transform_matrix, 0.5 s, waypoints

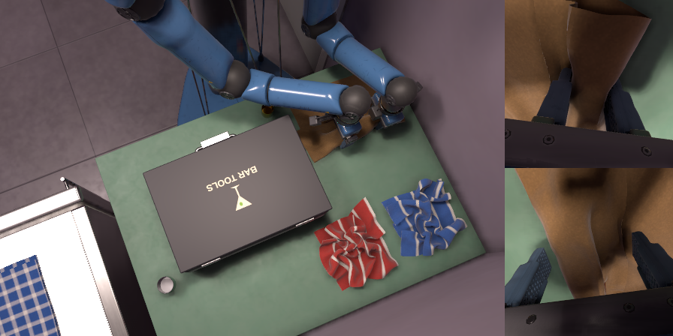R 382 173 48, -2 0 -100, -100 -2 2, 93. L 389 304 16, -3 0 -100, 100 1 -3, 38. Base. Camera 674 -210 1339, -21 8 -97, 37 93 0
right matrix: 0.020 -1.000 -0.016 0.382 -1.000 -0.020 -0.001 0.173 0.001 0.016 -1.000 0.048; gripper: 0.093
left matrix: -0.007 1.000 -0.027 0.389 1.000 0.007 0.002 0.304 0.002 -0.027 -1.000 0.016; gripper: 0.038
base: 0.000 0.000 0.000

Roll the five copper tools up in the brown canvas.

right matrix: 0.020 -1.000 -0.016 0.381 -1.000 -0.020 -0.002 0.173 0.001 0.016 -1.000 0.048; gripper: 0.094
left matrix: -0.008 1.000 -0.026 0.390 1.000 0.009 0.002 0.304 0.002 -0.026 -1.000 0.016; gripper: 0.035
